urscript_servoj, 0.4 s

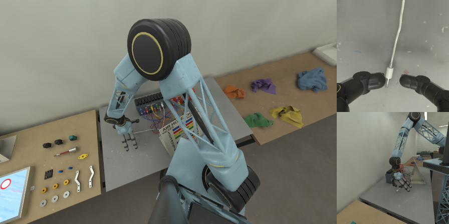R joints -62 45 28 112 -35 34 -105, 120 591 50, -2 -4 -100, -79 -62 4, 22, tips 0 -24 158, 30 125 156, 0 21 160, -30 125 157. Torso joints 585. Camera -2 229 867, 42 19 -89, 40 -92 0
servoj([-1.0797, 0.7878, 0.4831, 1.9600, -0.6037, 0.5855, -1.8385])
rq_move(218)
set_thumb([0.000, -0.024, 0.158])
set_index([0.030, 0.125, 0.156])
set_middle([0.000, 0.021, 0.160])
set_ring([-0.030, 0.125, 0.157])
set_torso([0.585])

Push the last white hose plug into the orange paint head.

servoj([-1.0985, 0.8112, 0.4306, 1.9791, -0.6052, 0.5046, -1.7462])
set_middle([0.000, 0.022, 0.160])
